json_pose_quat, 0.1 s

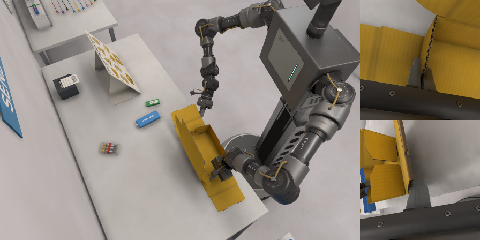R 452 -82 41, 46 64 -62, 12 -73 -67, 0. L 488 255 25, 42 -2 -91, 17 -98 10, 2. Base. Camera 765 678 1289, -14 -53 -84, -97 25 0
{"right": {"position": [0.452, -0.082, 0.041], "rotation": [0.365, -0.898, 0.034, -0.244], "gripper": 0.000}, "left": {"position": [0.488, 0.255, 0.025], "rotation": [0.029, 0.972, 0.093, 0.215], "gripper": 0.002}, "base": [0.000, 0.000, 0.000]}

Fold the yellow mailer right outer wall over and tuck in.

{"right": {"position": [0.453, -0.080, 0.044], "gripper": 0.040}, "left": {"position": [0.490, 0.254, 0.019], "rotation": [-0.034, 0.973, 0.075, 0.215], "gripper": 0.000}, "base": [0.000, 0.000, 0.001]}
